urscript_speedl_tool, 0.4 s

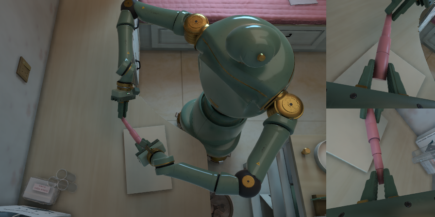R -165 1067 417, -11 63 -77, -56 -68 -47, 13. L -77 1080 289, -48 67 57, 80 6 60, 26. Base. Camera 1938, 2 92 39, 100 -2 0

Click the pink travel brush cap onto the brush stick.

speedl(in_tool([-0.001, -0.002, 0.000, 0.00, 0.00, 0.01]), a=5) # right
rq_move(197) # right
speedl(in_tool([0.000, -0.001, -0.002, 0.00, 0.00, 0.00]), a=5) # left
rq_move(255) # left
set_base([0.000, 0.000, 0.000])
